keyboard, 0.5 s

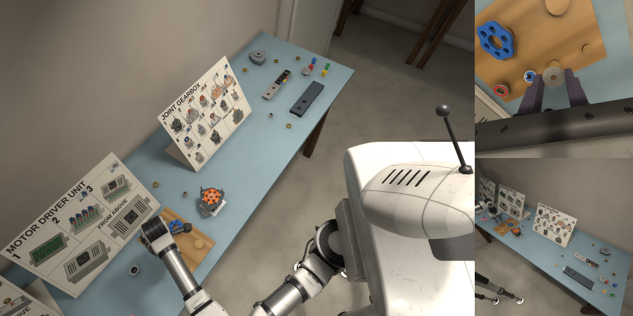R -239 1043 273, 0 100 0, 63 1 -77, 32. Base. Camera 1968, -1 85 53, 100 1 0

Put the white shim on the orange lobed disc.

> d31 r54 w47 e5 x5
